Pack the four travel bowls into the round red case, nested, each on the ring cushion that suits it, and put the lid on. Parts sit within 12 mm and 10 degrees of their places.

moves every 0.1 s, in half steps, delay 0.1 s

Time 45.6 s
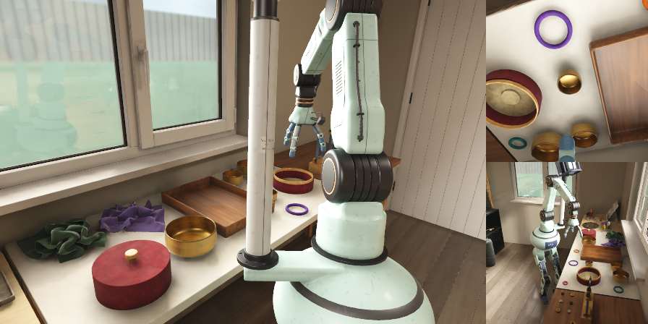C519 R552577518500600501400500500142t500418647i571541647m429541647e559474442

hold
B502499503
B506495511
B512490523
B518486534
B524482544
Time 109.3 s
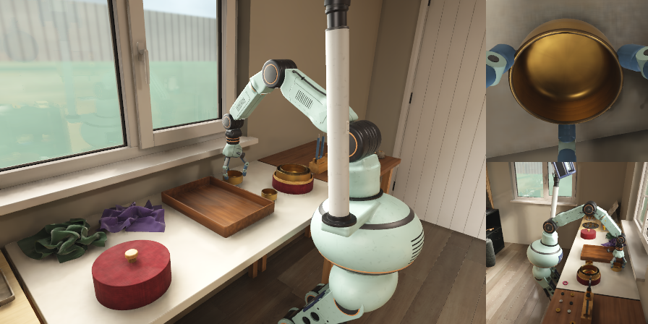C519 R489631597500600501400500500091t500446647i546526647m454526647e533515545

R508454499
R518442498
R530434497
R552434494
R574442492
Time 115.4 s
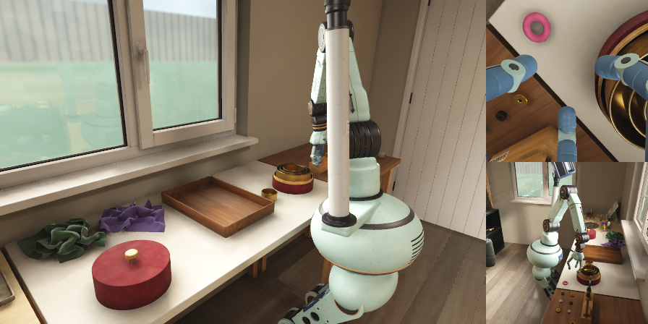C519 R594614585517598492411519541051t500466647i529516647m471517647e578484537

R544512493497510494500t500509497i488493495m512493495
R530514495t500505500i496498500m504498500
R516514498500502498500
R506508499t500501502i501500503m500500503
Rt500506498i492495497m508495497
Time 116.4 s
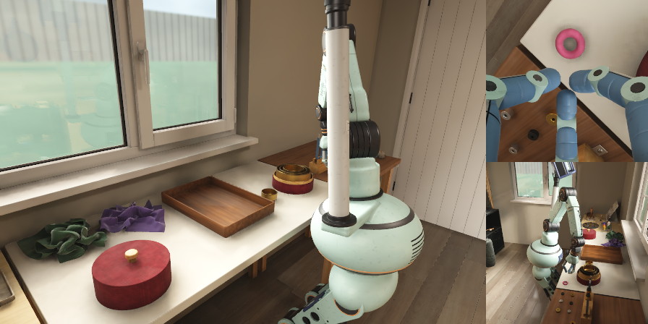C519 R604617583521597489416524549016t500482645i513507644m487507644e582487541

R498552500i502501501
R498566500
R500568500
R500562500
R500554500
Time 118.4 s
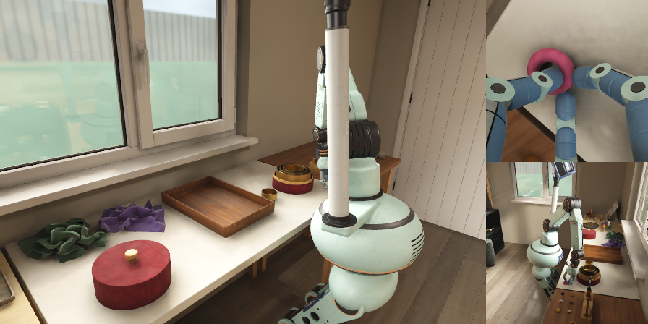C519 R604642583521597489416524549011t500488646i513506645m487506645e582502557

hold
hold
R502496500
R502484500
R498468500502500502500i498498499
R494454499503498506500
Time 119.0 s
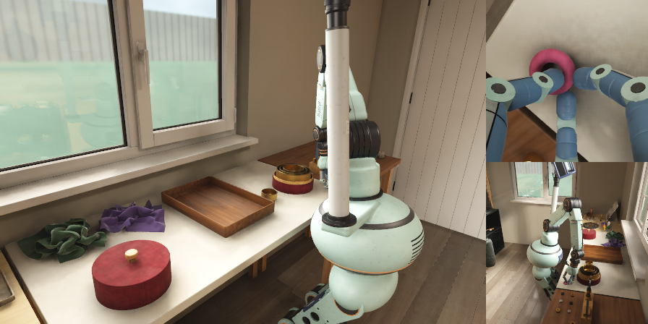C519 R604640583521597489416524549011t500488646i512507645m487507645e582499555

R486440501505496512500i498497499
R474432505508494515500
R454428505510492519500m502498499
R435428509512490523500
R419438511511490525500
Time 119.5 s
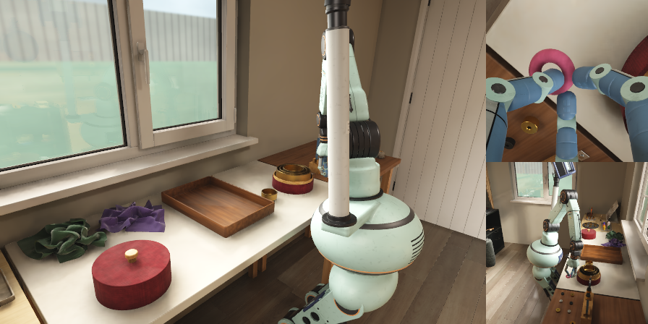C519 R596622584509600497411509545011t500488646i513506645m487507645e581486539

R409448514511490527500t500503499
R401458515511490529500
R401464515511490529500
R407470514509490525500
R419480511506492519500
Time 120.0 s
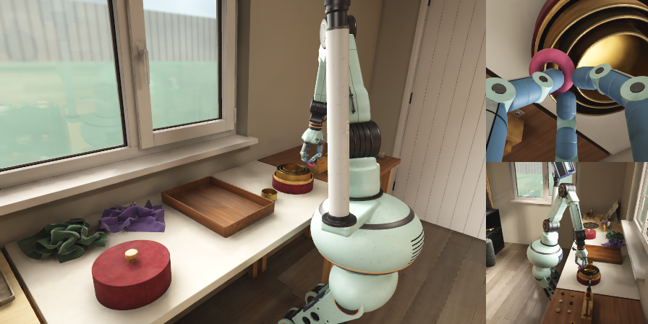C519 R570610588484599507408483536011t500488646i513506645m487507645e576480530

R441494508503496512500
R462504506
R482506504
R494502501500500502500
R500500500
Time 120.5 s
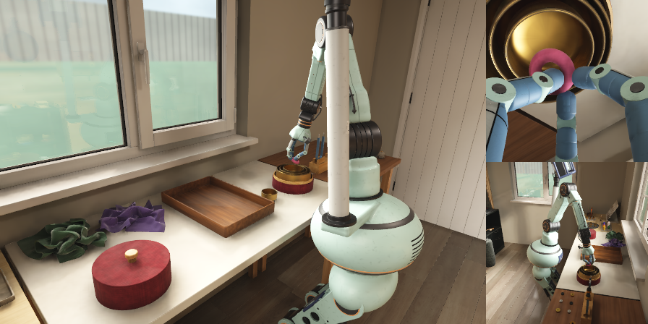C519 R558609589478597508409476533011t500488646i513506645m487507645e574481530

hold
R500502502
R502510504502500502500
R505520508
R503534506
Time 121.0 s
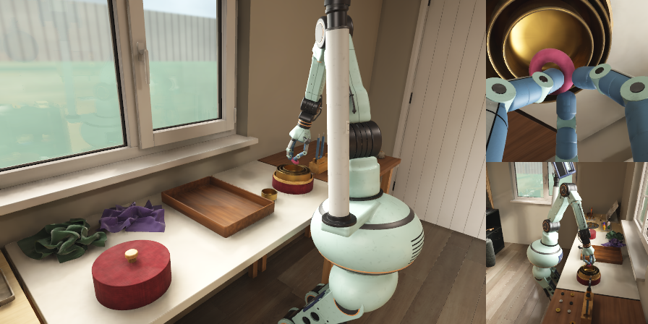C519 R558610590476597509409474533011t500488646i513506645m487507645e574482532

R500546504500500502500m501497499
R500546500
R500540500
R500530498
R500520500t500503499i498498499
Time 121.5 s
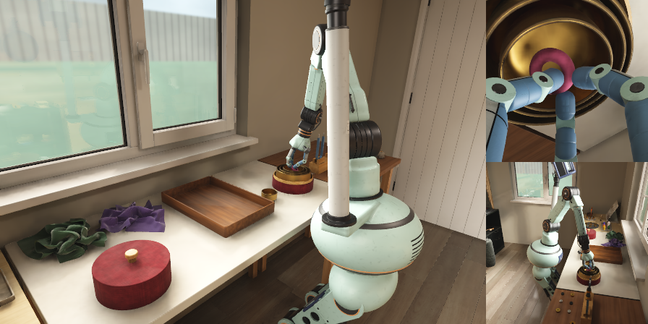C519 R558620591475596509409473533011t500488646i513506645m486506645e573487539

R500510500t500501500i499499500m501500500
Rt500499500i501501500m499501500
Rt500497500i502501500m498502500
Ri502501500
Rm498500500
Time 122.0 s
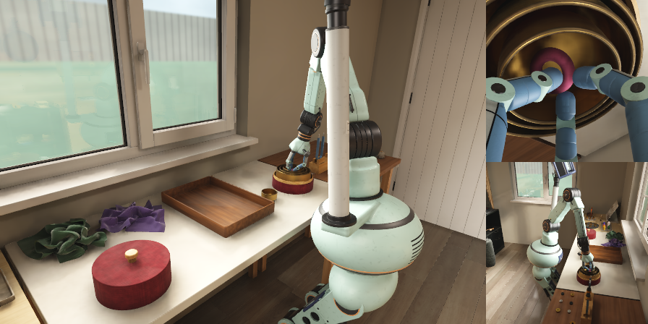C519 R558623590475596509409473533015t500486647i514507645m485507645e573488541

Rt500497500m500500501
Ri501501501m500501501
hold
hold
R500486500
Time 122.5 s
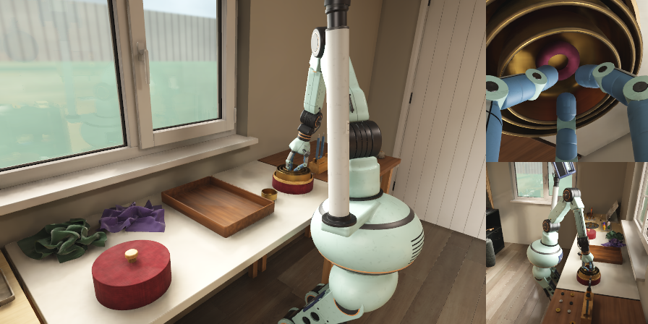C519 R558623590475596509409473533019t500482647i515508646m485508646e573488541

R500470498t500496500i504503500m496503500
R495452494500502498500
R488442485500504496500t500495500i505503500m495503500
R470454463497508492500t500490500i509505501m491505501
R452474443495512488500t500494500i505503501m495503501
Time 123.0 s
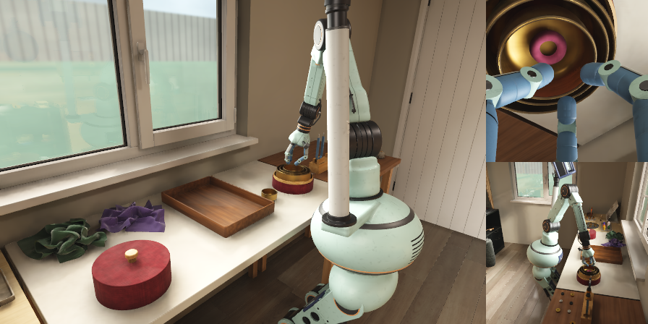C519 R556611586479597509410477536032t500476647i521512647m479512646e572481530

R436492428492516485500t500485500i513508500m487508500
R429504419490520483500t500496500i504503500m496503500
R429512417490522483500t500486500i513507500m487507500
R431514417490522485500t500486500i513507500m487507500
R438514424491518487500m488507500
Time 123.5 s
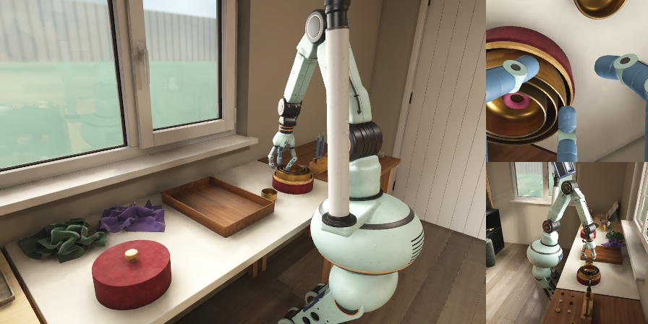C519 R540612567493600506414491551059t500462647i532519647m468519647e565478521

R447516437491514491500
R463520456493510495500
R479520474
R491512489
hold
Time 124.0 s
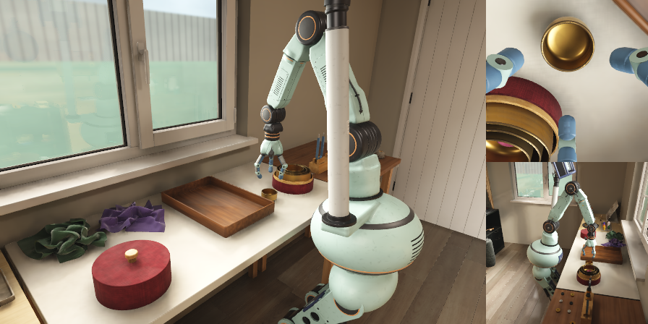C519 R529617554500600501419500559080t500452647i542524647m458524647e556480519

hold
hold
R500516500
R500534500
R500552500
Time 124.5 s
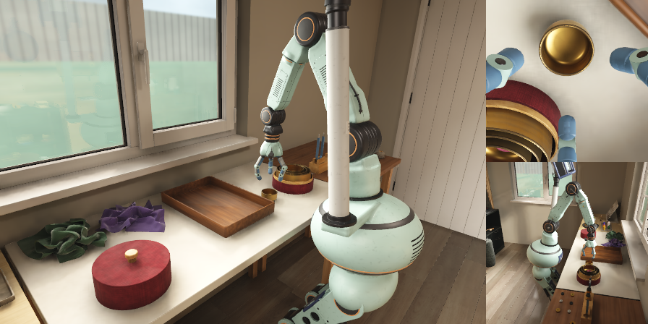C519 R529620554500600501419499559080t500452647i542524647m458524647e555482521

R500562500
R500558500
R500550500
R500536500
R500524500
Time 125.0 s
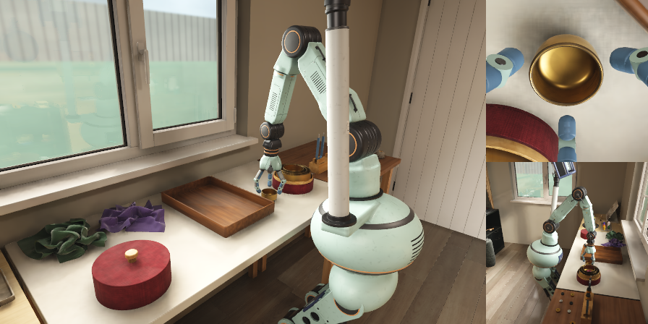C519 R529634554500600500419500559080t500452647i542524647m458524647e548489530

R500512500
R502504500
hold
Rt500505500i495498500m504497500
hold
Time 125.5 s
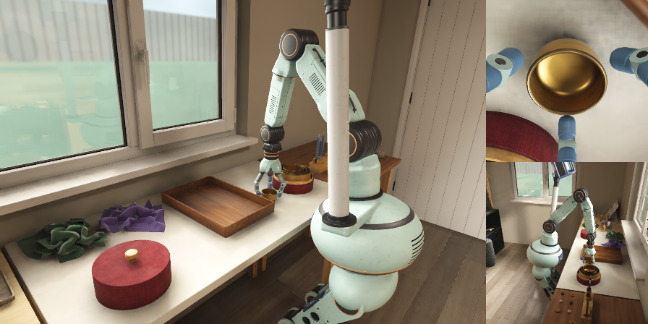C519 R529636554500600501419499559079t500453647i541524647m459524647e546492532

Rt500505500m504497500
Rt500505500i496497500m505498500
Rt500506500i495497500m505498500
Rt500506500m505498500
Rt500501500i499499500m505497500
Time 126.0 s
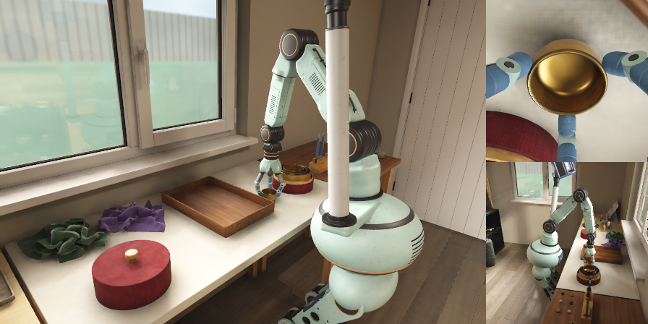C519 R529636554500600501419499559065t500460647i535521647m465521647e546492532

Rt500504499i495497499m504497499
Rt500507498i491494497m508495498
Rt500511497i487492496m511493496
hold
Ri488493497m511493497
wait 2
R500490500
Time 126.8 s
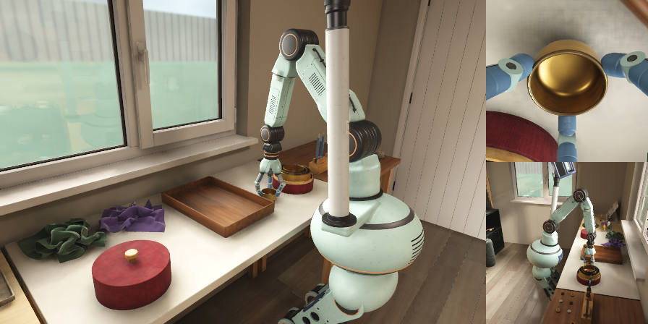C519 R529636554500600501419499559063t500461647i534520647m466520646e546492532

R500478500
R500466500
R502452504
R509438509500498500500
R516430518500496500500
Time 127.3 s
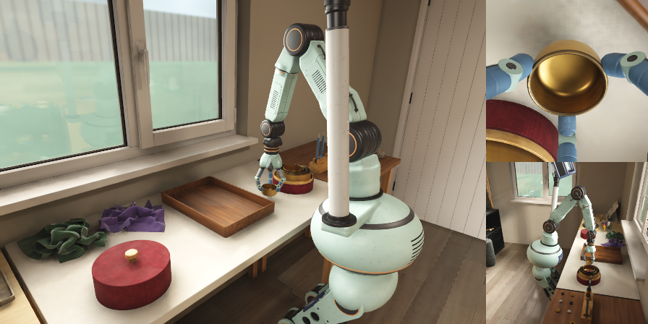C519 R530627554500600501419499559063t500461647i534520647m466520646e552484525

R530428533500496500500
R544430550500494500500
R555442565500494500500
R564458576500494498500
R569472579500494498500
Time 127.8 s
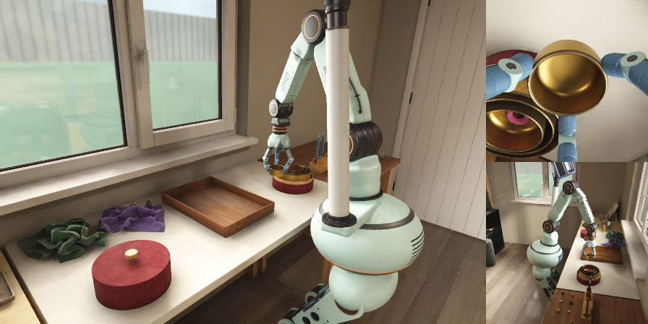C519 R539611565499600501416499555063t500461647i534520647m466520646e563478520

R571482581500494498500
R566490575502494500500
R557496564502496500500
R539504546
R523510528
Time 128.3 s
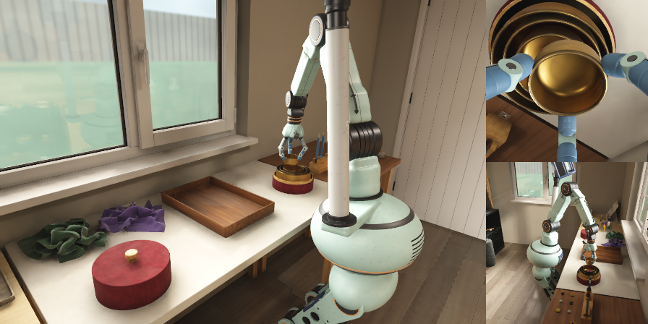C519 R558606586499600501414499551063t500461647i534520647m466520646e569481529

R511508513
hold
hold
hold
R498510500
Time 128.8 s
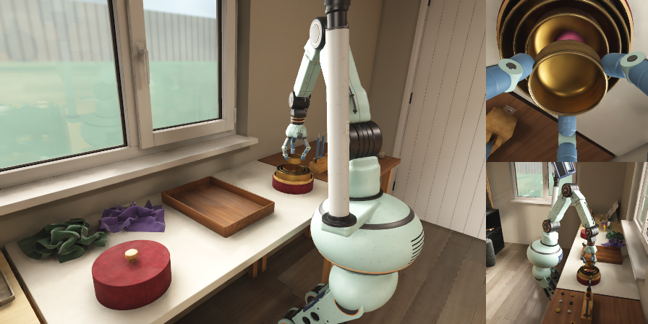C519 R560607589500600501414499551063t500461647i534520647m466520646e570482530

R500522500
R500532500
R500534500500498498500
R500532500
R500526500500500500500
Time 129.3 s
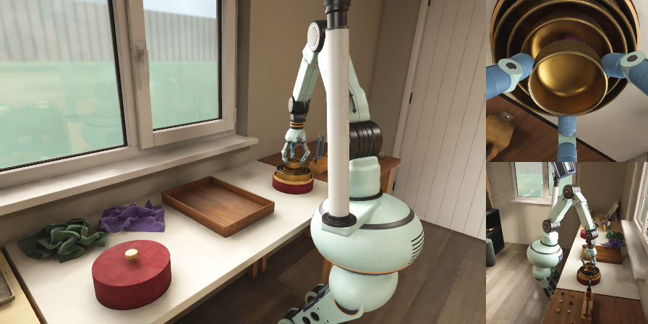C519 R560613589500600501413500550063t500461647i534520647m466520646e568484534

R500520500
R500514500t500507498i491494498m509495498
Rt500502500i497498500m503498500
R500502498t500499500i501501500m499501500
Rt500497500i503502500m497502500
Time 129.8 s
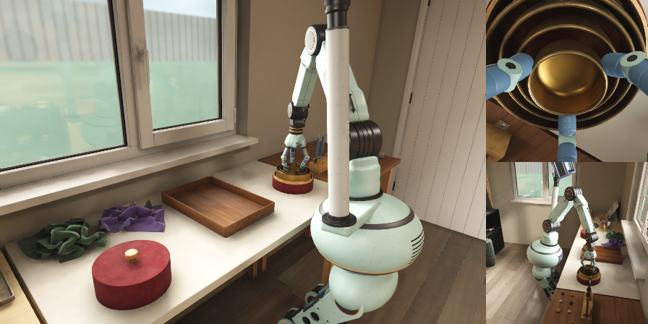C519 R560618589500600501413500550064t500460647i535520647m465520647e568487538

Rt500496500i504502500m496502500
Ri503502500
Rt500497500i502501500
hold
Ri502501500
hold
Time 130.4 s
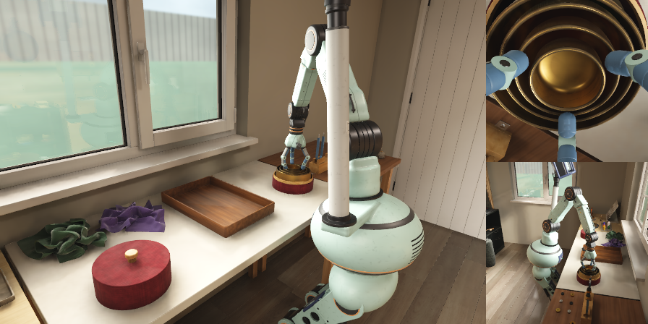C519 R560618589500600501413500550072t500455647i538522647m462522647e568487538

hold
R500492500t500499500i503502500m497501500
R500484500500496500500t500495500i507504500m493504500
R500484500500490500500t500494500
R500488502500482500500i504502500
R500494502500474500500t500490500i508504500m492505500
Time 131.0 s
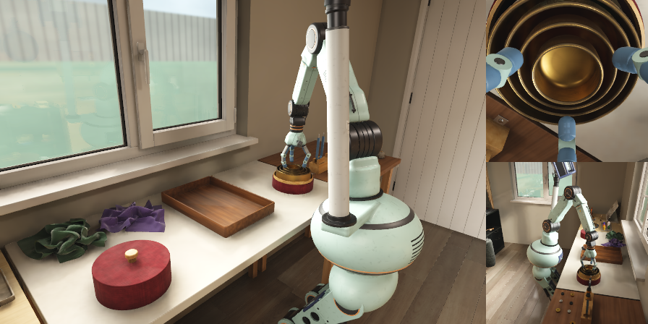C519 R560615589500600501410500543085t500450647i544526647m456525647e568485536

R500498500500468500500t500494500i505502500m496503500
R500500500500466500500t500487500i511506500m489506500
R500500500500468500500t500495500i505503500m495502500
R500500500500472500500t500487500i512507500m488507500
R500502500500476500500t500497500i503502500m497502500
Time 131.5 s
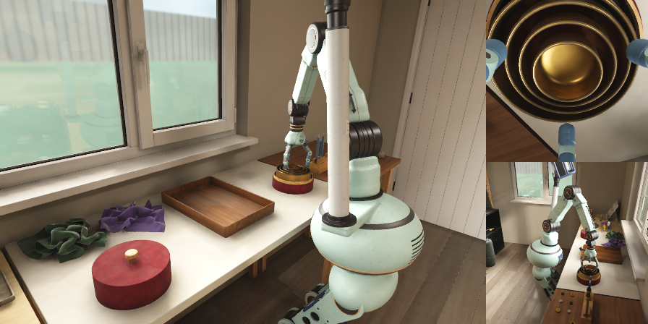C519 R560615589500600501402500518107t500438647i553531647m447531647e568485535

R500510500500484500500t500489500i509505500m491506500
R500516500
R500512500
R500504500500500500500
Ri501501499
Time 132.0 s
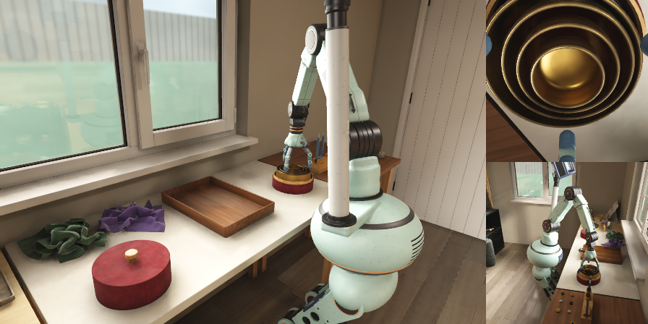C519 R560617589500600501400500508131t500426647i563536647m437537647e568486537

Rt500501500
R500502500
R498510500
R498516500
R500516500
R500510502
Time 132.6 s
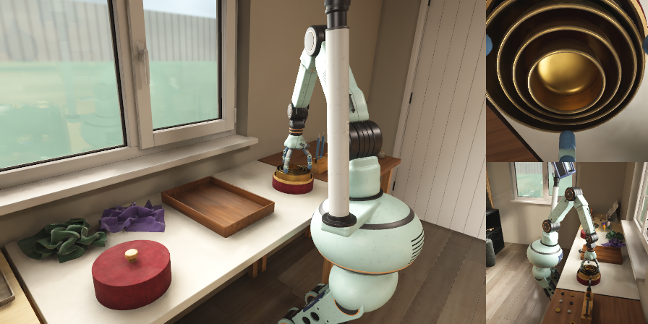C519 R560620589500600501400500508131t500427647i564537646m437537647e567488539

R502504502
R502502504
R505500506
R505500506
R503500506
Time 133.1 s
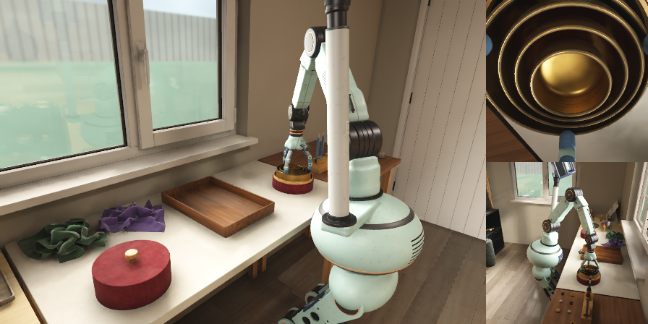C519 R560621590500600501400500508131t500427647i564537646m437537647e568488540

R503500506
R503500506
R502500504i498499501
R502500502
Ri496498502
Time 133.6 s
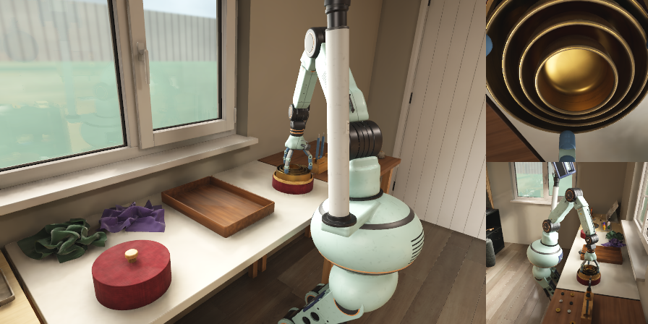C519 R561621591500600501400500508133t500427647i566538646m437537647e568489540

R500496500
R500492498i495497502
R500480498
R500472498
R500478500i500500499
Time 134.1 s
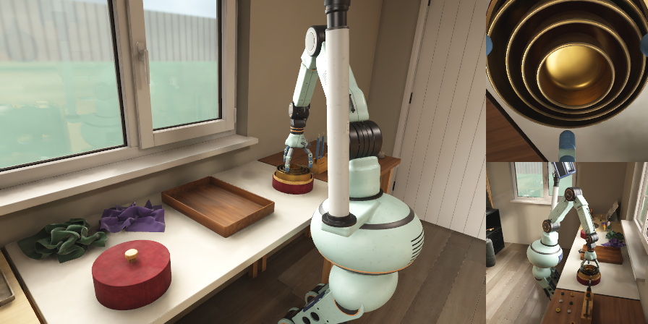C519 R561617591500600501400500508129t500427647i562536648m437537647e568486538

Ri502501499
hold
hold
R493492491t500502500i497498500m502498500
R484484480t500507501i490494502m509495502
R468482461t500504500i495497501m504498501
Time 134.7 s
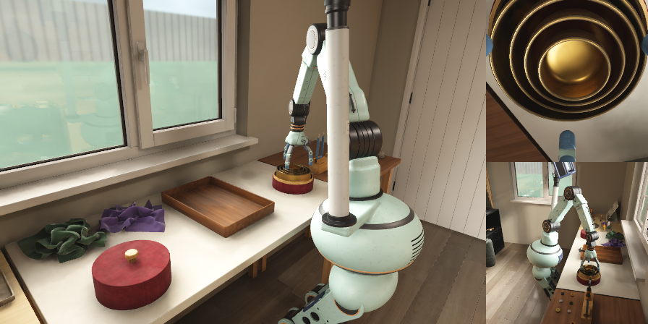C519 R560615590500600501400500508128t500428647i562536647m438536647e568485535

R454486445t500512501i485492502m515492502
R442490430t500499500i499500500m500500499
R435496420498498500500t500509501i486492500m513492500
R433500415t500498499i505503498m496502498
R431500415t500505499i495497499m505497499
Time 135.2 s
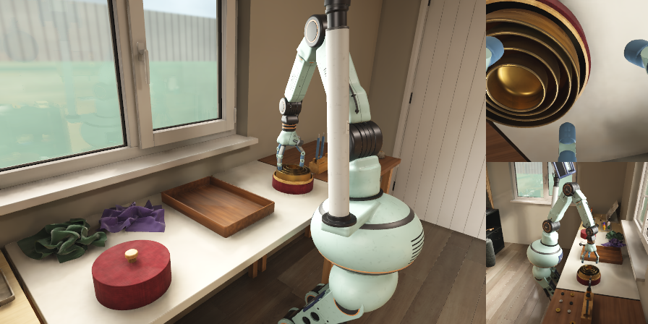C519 R546612572501600501400500508102t500437648i549528648m450529648e563479523

R431498415t500516498i482490497m519489497
R431500415500498502500t500503499i497498499m502498499
R431500415t500512499i490494499m511493499
R431500415498498500500t500496500i510506500m491505500
R431500415
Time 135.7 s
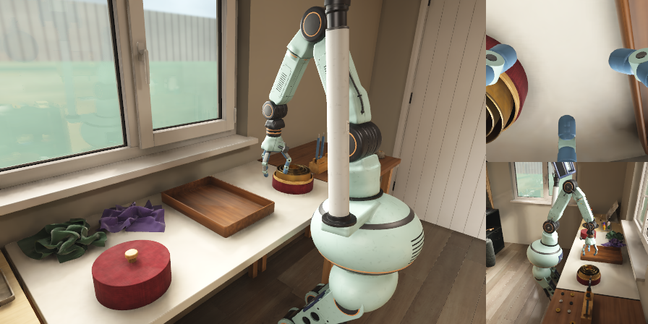C519 R529612551500600502400500507085t500446647i541524647m457524647e559477514

R431500415t500497500i506503500m495503500
R430500413498498502500
R430500413t500504500i497498500m503499500
R431500415t500509499i490494499m510494499
R429500415498498500500t500505500i497498500m503498500
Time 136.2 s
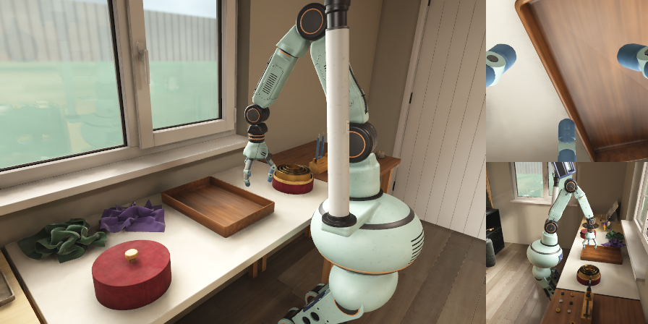C519 R509612525500600501400500505089t500447647i546526647m454526647e551477505

R429500415t500505500i494497500m506496500
R429500415t500514498i484491497m516491497
R429500415498498502500t500504500i495497500m505497500
R429502415t500511498i487492497m513493497
R431502415t500497501i505503501m495503501
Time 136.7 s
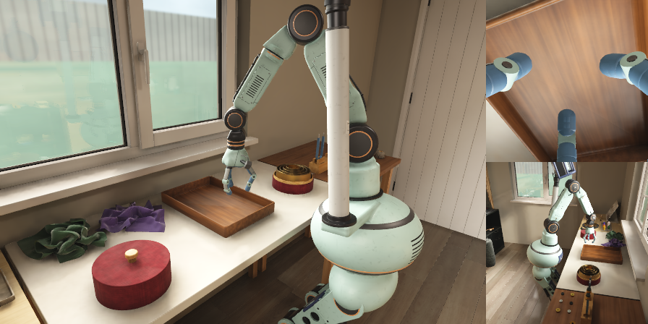C519 R490612502500600501400500504061t500460646i532519646m468518646e541481497

R428500413498498500500t500499501i501501501m498501501
R431500415t500498501i505503501
R431500415t500503501i499500501m501500501
R431500415498498502500t500506499i492495498m508495498
R428500413t500504500i496498500m504498500
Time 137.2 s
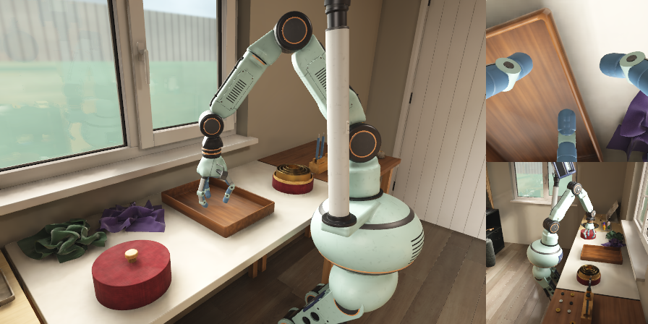C519 R472611478500600501400500503061t500461647i533519646m467519647e529487487

R431500415t500506499i494496499m507496499
R431500415500498500500t500514496i485491495m515491495
R431502415t500502500i500500501m501500500
R431502415t500507498i491495497m510495497
R433500415498498502500t500497503i505503503m494503503
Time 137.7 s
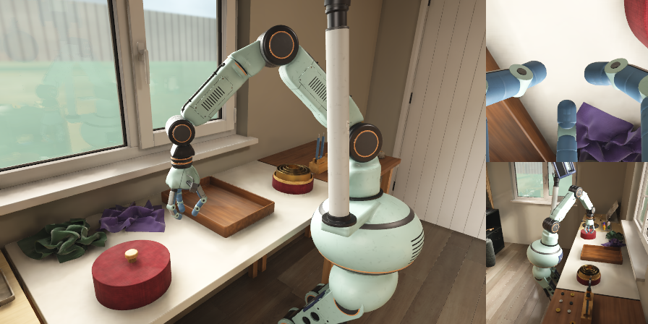C519 R453611454500600501400500501037t500471645i523513645m478513644e517499474

R433500415t500503500i495497499m504497499
R431500417t500497502i505503503m494503503
R431502417
R440506426m495503502
R449510437i502501500
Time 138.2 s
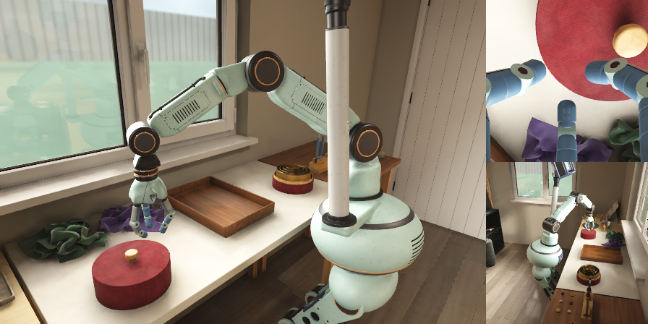C519 R436611434500600500400500501040t500471646i524514646m476514646e509513463

R461512454
R477512472
R489508487
hold
hold
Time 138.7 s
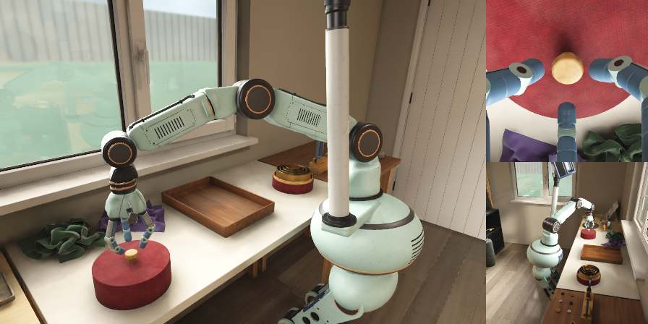C519 R427614422500600500400500501044t500470647i526515646m474515647e504528456

hold
R500512500
R500526500
R500536502
R500538502
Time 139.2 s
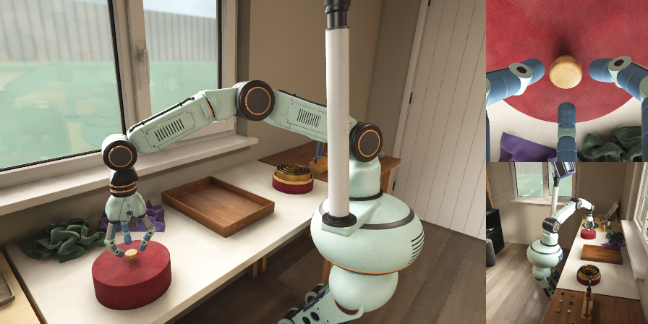C519 R427617422499600500400499501044t500470647i526515646m474515647e503530456

R500532500
R500522500
R500512500
hold
Rt500505500i496498500m505498500
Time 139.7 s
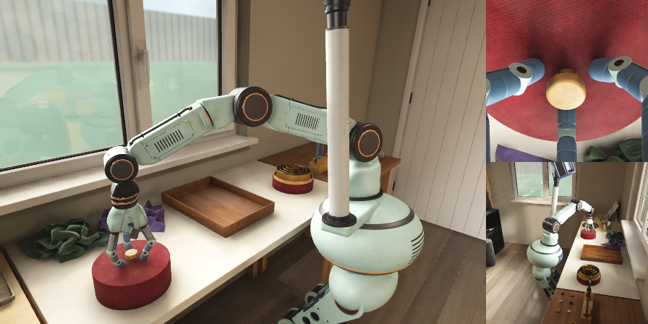C519 R427623423499600500400499501044t500470647i526515646m474515647e502532456

hold
Rt500505500i496498500
Rt500505500i496498500m505497500
Rt500505500i496498500m504497500
Rt500505500i496498500m504497500
